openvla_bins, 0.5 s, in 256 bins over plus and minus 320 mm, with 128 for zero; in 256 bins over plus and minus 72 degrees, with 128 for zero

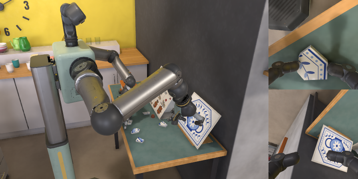R 254 147 966, 38 65 65, -77 -16 62, 41, tips 0 -30 130, 23 100 132, 0 28 131, -23 102 129. L -48 235 1570, 1 91 41, 37 -39 84, 42, tips 0 31 129, 23 -100 132, 0 -29 131, -23 -98 132. Base. Camera 903, -3 -90 -44

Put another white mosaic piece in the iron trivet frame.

128 128 128 128 128 128 82 128 128 128 128 128 128 128 128 128 128 128 128 128 124 126 128 129 128 54 128 127 128 128 128 128 128 129 127 128 128 128 128 128 128
